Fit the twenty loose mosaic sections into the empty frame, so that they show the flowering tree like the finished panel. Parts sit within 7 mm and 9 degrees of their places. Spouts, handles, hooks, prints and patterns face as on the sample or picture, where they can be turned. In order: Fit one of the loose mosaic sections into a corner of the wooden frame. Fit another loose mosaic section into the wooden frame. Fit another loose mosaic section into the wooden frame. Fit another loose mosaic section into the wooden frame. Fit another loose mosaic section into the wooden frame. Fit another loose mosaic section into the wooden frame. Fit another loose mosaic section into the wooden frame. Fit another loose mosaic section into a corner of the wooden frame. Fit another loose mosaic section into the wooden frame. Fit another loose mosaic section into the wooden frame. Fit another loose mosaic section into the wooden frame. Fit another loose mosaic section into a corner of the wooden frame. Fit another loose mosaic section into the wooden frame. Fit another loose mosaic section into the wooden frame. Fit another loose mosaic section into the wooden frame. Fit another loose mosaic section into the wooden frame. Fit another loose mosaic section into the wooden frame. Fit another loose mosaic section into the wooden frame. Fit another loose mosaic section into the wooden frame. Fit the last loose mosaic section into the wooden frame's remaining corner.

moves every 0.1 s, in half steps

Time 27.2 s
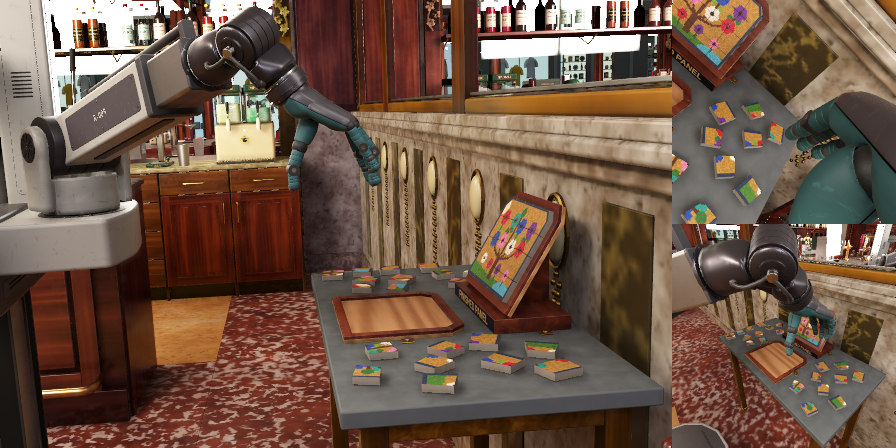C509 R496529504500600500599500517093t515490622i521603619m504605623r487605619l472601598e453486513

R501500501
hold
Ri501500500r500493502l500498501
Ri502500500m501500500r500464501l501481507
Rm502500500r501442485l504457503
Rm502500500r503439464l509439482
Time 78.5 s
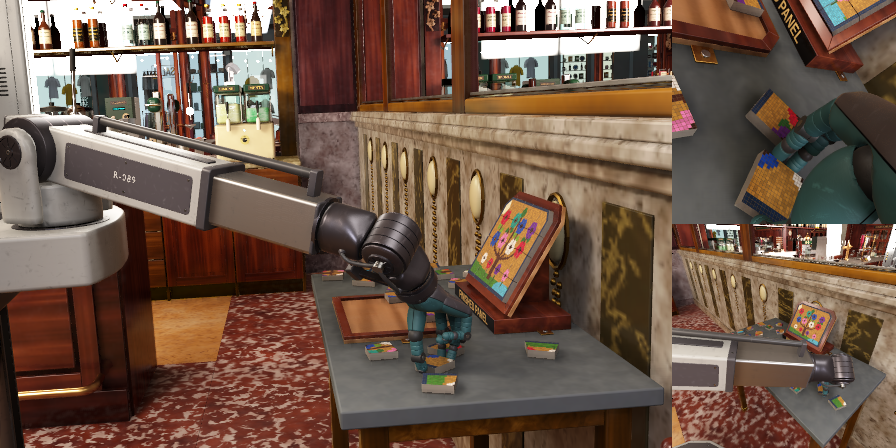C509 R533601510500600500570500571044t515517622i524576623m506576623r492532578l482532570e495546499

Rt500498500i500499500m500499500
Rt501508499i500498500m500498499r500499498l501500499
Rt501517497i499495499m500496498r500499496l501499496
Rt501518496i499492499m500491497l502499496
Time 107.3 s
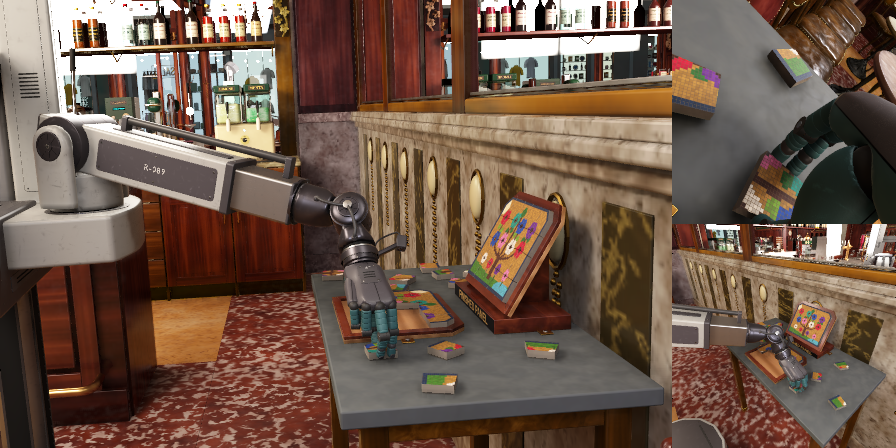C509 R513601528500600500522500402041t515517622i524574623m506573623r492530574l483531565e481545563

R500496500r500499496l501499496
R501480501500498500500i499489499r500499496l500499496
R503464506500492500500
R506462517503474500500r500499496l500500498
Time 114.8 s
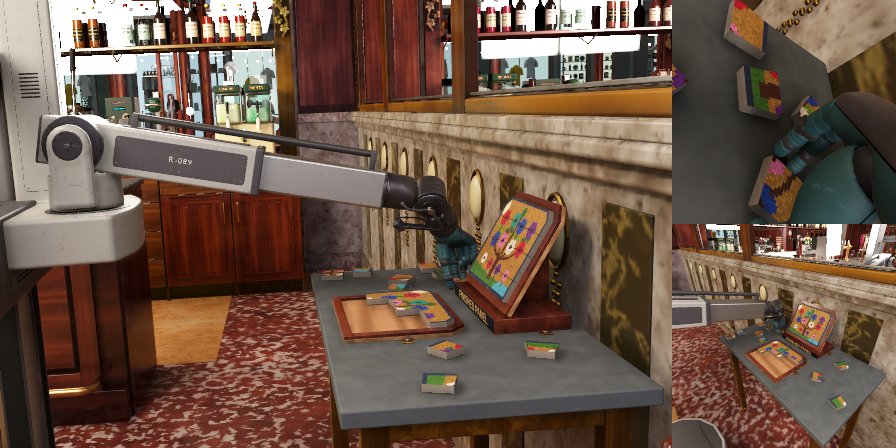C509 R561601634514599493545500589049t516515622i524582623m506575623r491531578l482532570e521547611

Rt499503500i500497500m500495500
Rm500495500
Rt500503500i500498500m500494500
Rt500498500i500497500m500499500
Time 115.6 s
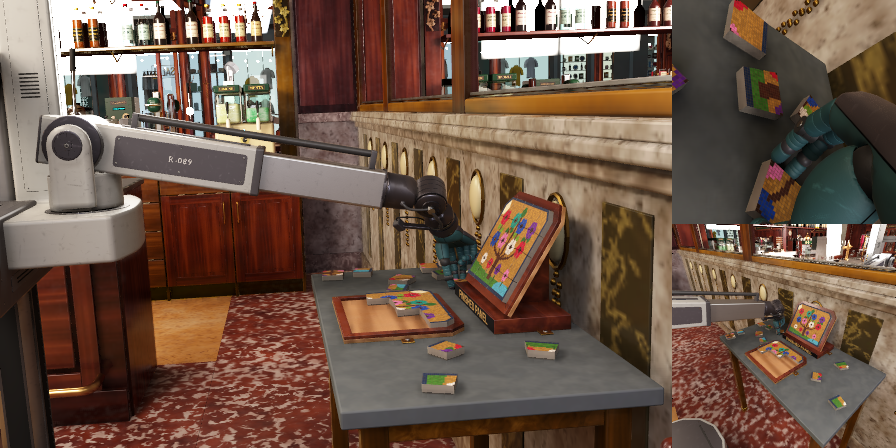C509 R561601634514599493545500589043t515515622i524574623m506571623r491531578l482532570e521547611

Ri500496500
Ri500495500
Ri500494500
hold
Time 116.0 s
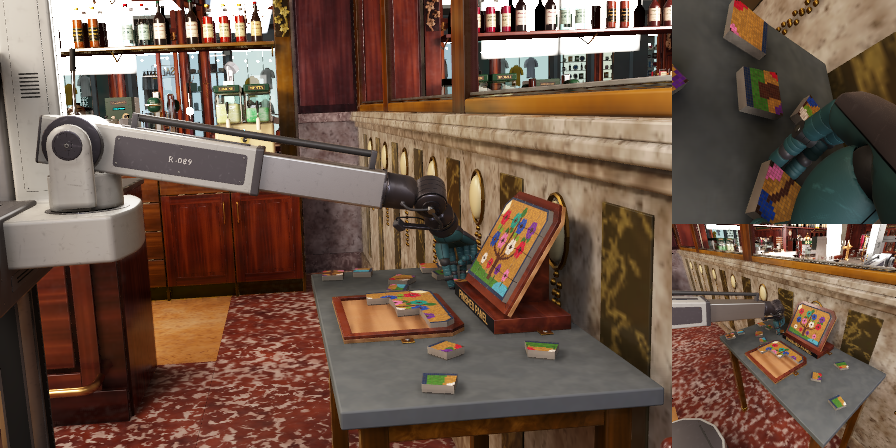C509 R561601634514599493545500589040t515514622i524569623m506571623r491531578l482532570e521547611

Rt500506499i500498499m500497499
Rt501514498i499496499m500494498r500499497l501500499
Rt502521495i499493498m500491497r501499496l502499496
Rt502521495i499490498m500491497
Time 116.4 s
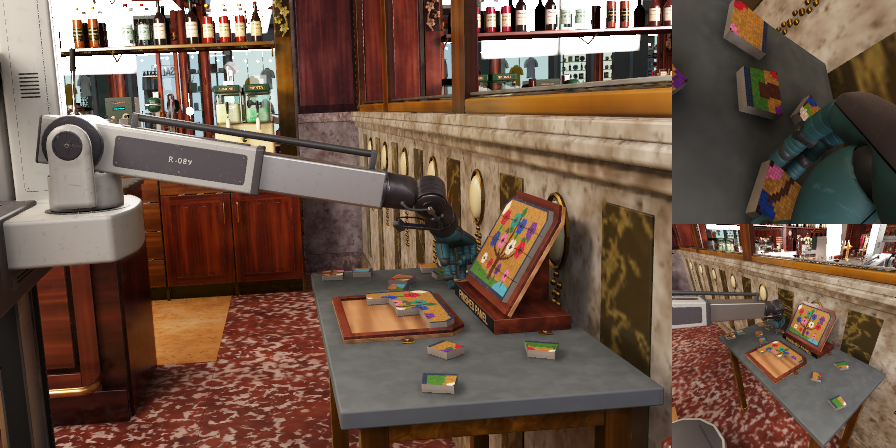C509 R561601634514599493545500589037t515517622i524568623m506569623r491531577l482532568e521547611

R500496500i499489498m500490497r500499496l502499496
R499480499r500499496l501499496
R493464499503506500500t501519496r500499496
R472462501507526501500r500499496l501499496
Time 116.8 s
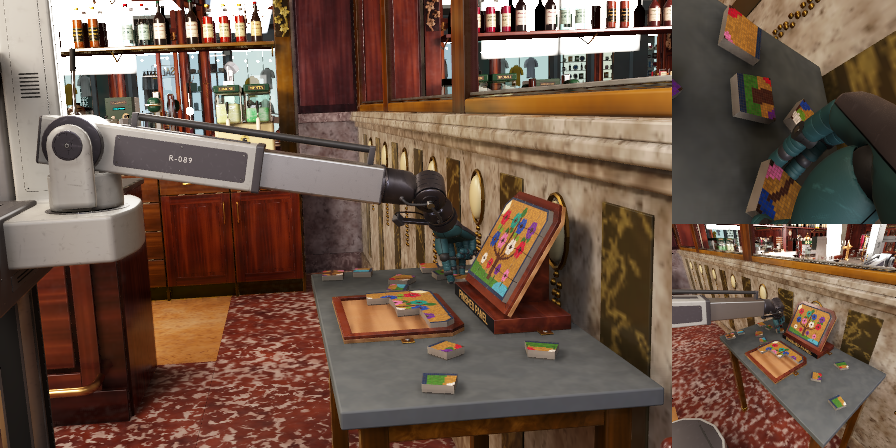C509 R561597634514599493547500588036t515518622i524568623m506569623r492529572l483531563e520543611

R452468502510546504500r500499496l501500496
R439478502514558505500
R438490497514566505500r500499496
R443496492513570506500r500499496l500500498
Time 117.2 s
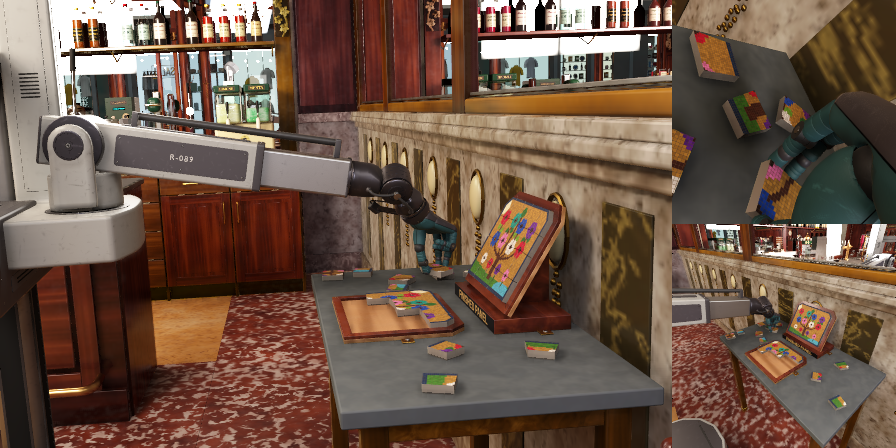C509 R549593634509600498578494562036t515517622i524568623m506569623r492528569l484530559e501540614

R450498487513570509500
R455500481512570511500
R461502475512570511500r500500497l500501500
R465500471509570511500
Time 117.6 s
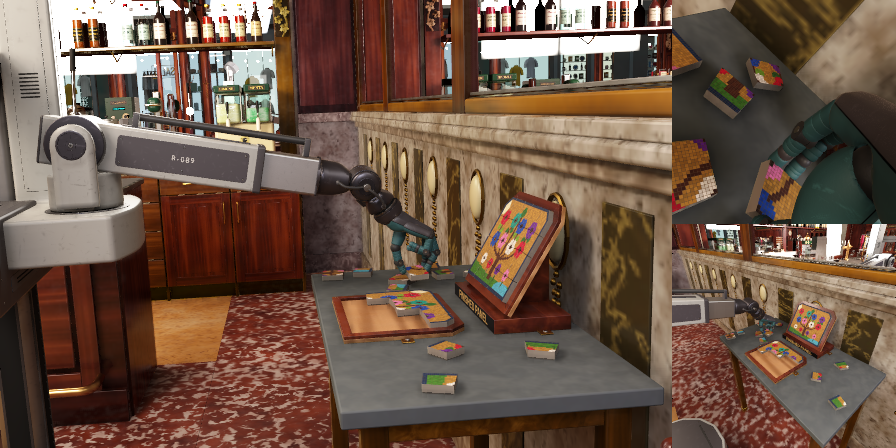C509 R538593631502600505599497515036t515517622i524568623m506569623r492528566l484530557e486539618

R469500466506570514500
R472500459506570517500
R475502453506570517500
R476502449504570517500
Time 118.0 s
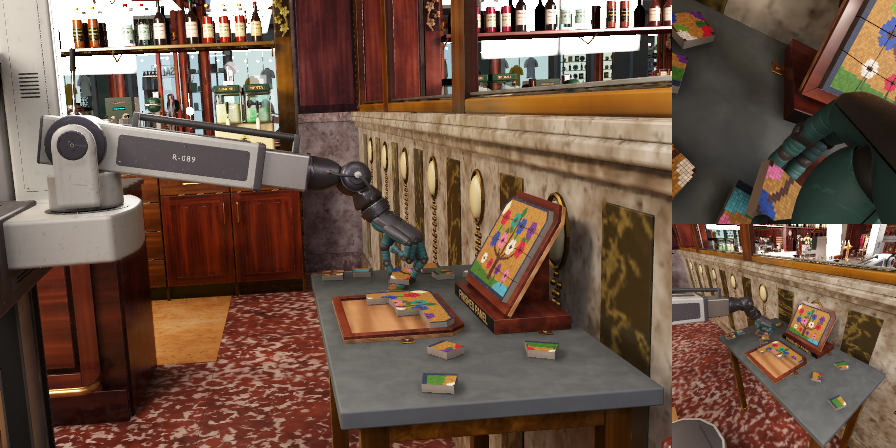C509 R532592624497599511595506470036t515517622i524568623m506569623r492528565l483531557e482537620

R477500442502570518500
R478500435502570521500
R478502432501570523500
R478504426500570524500
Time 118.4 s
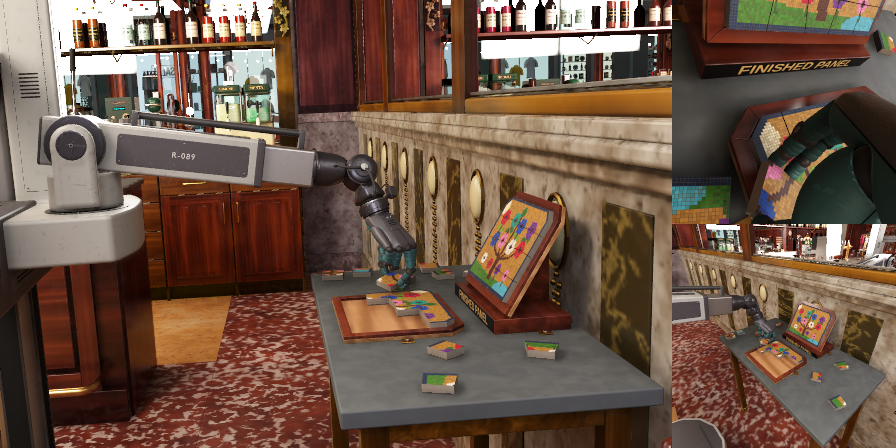C509 R526593610491598518562520424036t515517622i524568623m506569623r492528565l483531557e486535617

R476504419497568524500t503520496r500501498
R476506422498560523500
R478506429498552520500
R483504444498540517500
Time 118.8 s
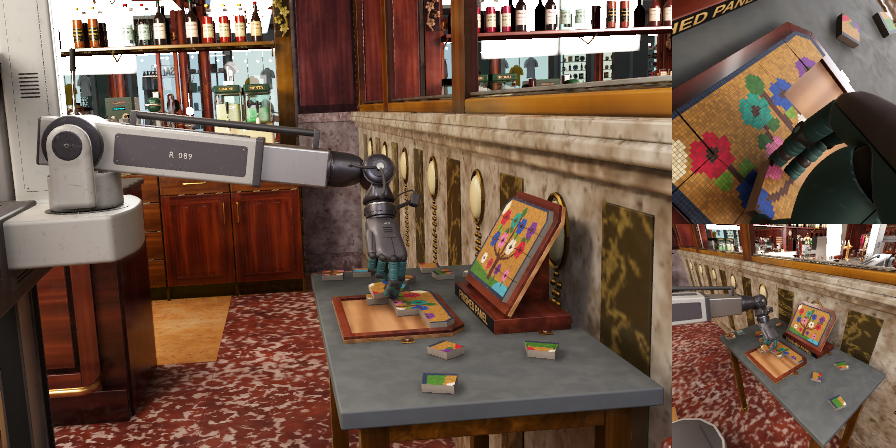C509 R521594594486596523519525405036t516517622i524568623m506569623r492528564l483531556e494535608

R488502460498528514500
R495502479499516510500
hold
R501500499
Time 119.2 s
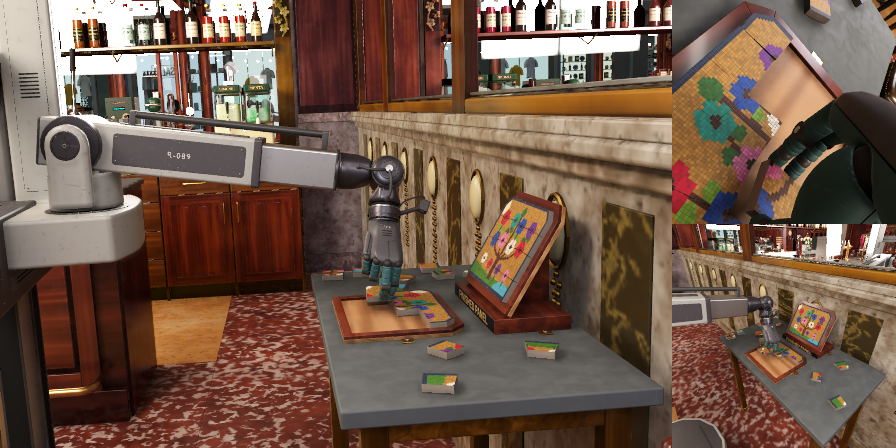C509 R519594589483595524504525403036t516517622i524568623m506569623r492528564l483531556e498535604

hold
hold
hold
R501510499499498501500
R500520500499496501500
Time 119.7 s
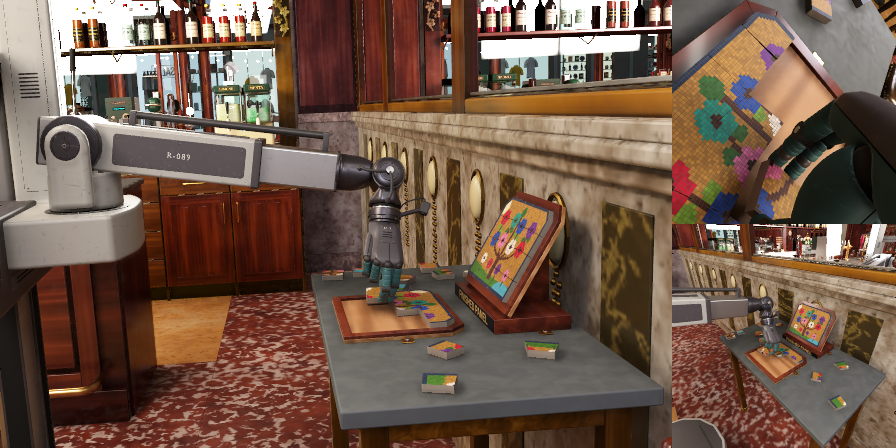C509 R519595589482596523505525403036t516517622i524568623m506569623r492528564l483531556e498536604

R501522501t501520496
R503516503
R504508504
R504504504
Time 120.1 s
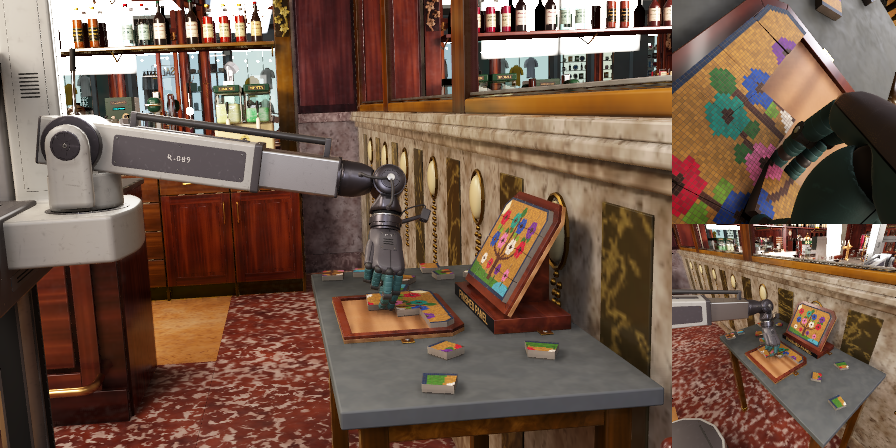C509 R519598590481596523506524403036t516517622i524568623m506569623r492528564l483531556e499539605

hold
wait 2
R500500503501500501500t500510498i499494499m500495498r500500499
R502500504t500499500i500499500m500499500r500500501l501500500
Ri500501500m500501500r499500500l499500500
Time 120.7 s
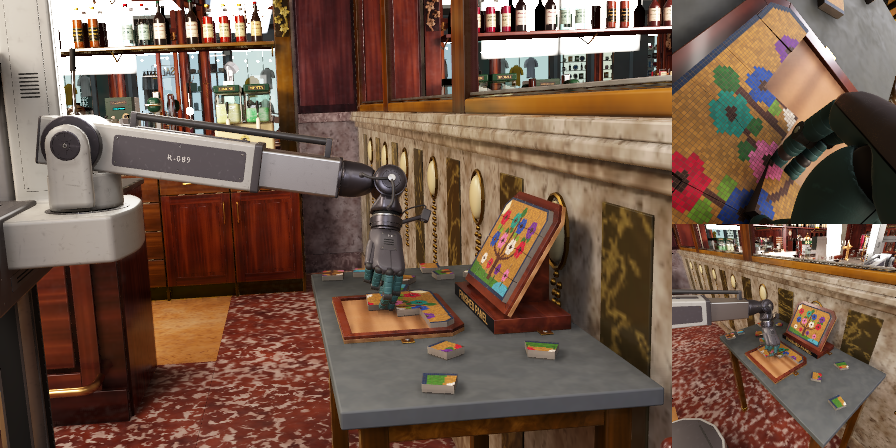C509 R519599590481595524506525403037t515516622i524569623m506569623r493528564l483531556e499539605

R501500501i500501500m500501500r500500499l499500500
Rt501500500i500501500m500501500r500500499l500500501
R500496500t500499500i500501500m500501500l501500500
R501480501t500496500i500506500m500505500r500500501l501500501
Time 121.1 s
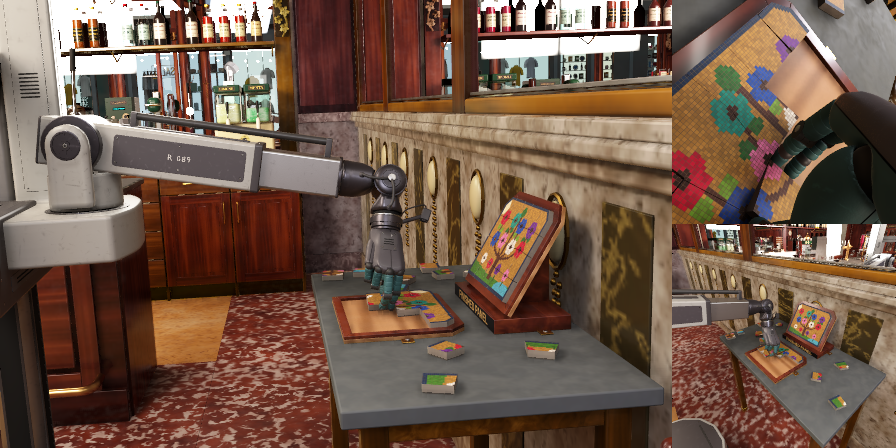C509 R519598591481595524506525403040t516515623i524570623m507571623r492528564l483531557e499539605

R503462508501496499500t499494500i500513500m500510500r500500503l500500506
R510454539498486493500t499493500i500514500m500513500r499501509l500500509
R521458575495474487500t500492500i500512500m500513500r499501507l499501510
R538474601494464483500t500493499i500509499m500510499l500501505
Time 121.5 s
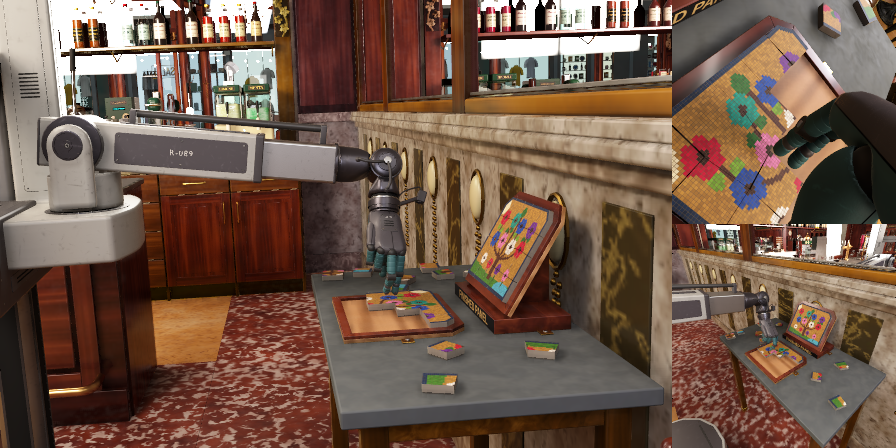C509 R521589599484597520517523404062t515508623i524585623m507584623r492529572l482531564e497532613

R554492613494460483500t500496499r500501503l500501504
R569500614494462483500t500499500m500503500r500501503
R579502609494464486500t500501500r500501503
R586502602494464486500r499501503l500501502
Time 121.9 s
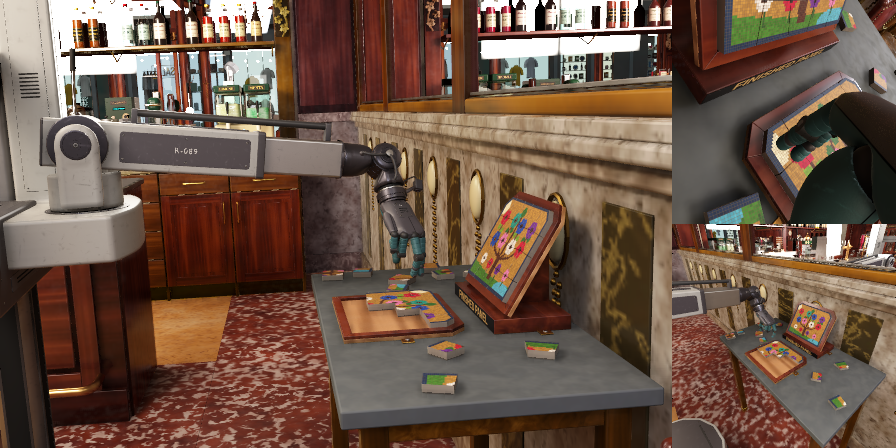C509 R535588622490599511545514412071t515504622i524590623m507590623r492530576l482532568e501532634

R593502597494466486500t500501500l500501502
R598502591494470489500
R601502586495472490500
R593500576494474492500l500500501
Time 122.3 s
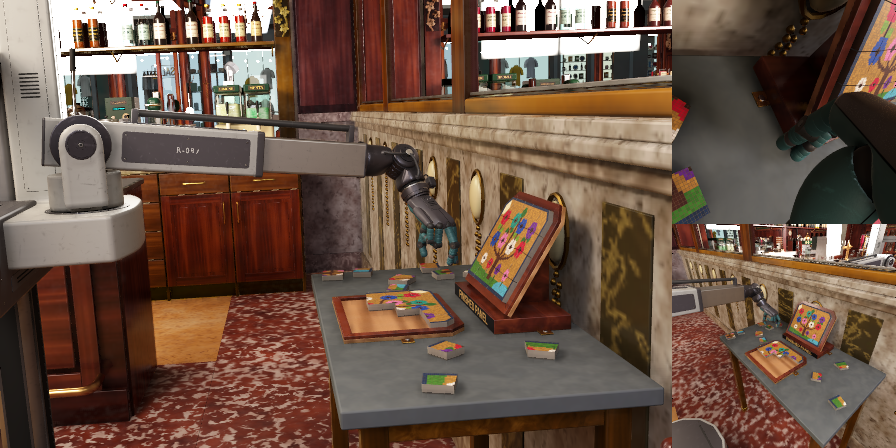C509 R555588642496600504565506424070t515505622i524590623m507590623r491531578l482533569e513534652

R582500564494478492500
R565502548497484494500
R547502529498490496500
R525500512l501500501
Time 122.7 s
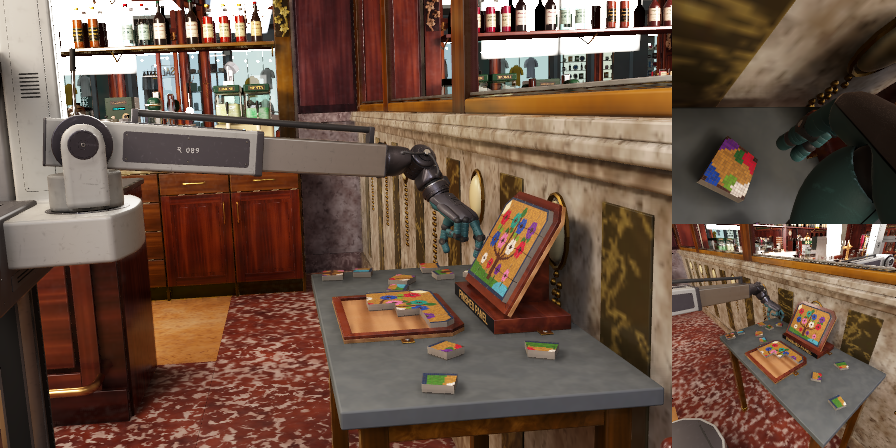C509 R570588653499600500574500433070t515505622i524590623m507590623r491531578l482533570e524536661

hold
R501500499
Rl500500501
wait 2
R500500497
R501500496
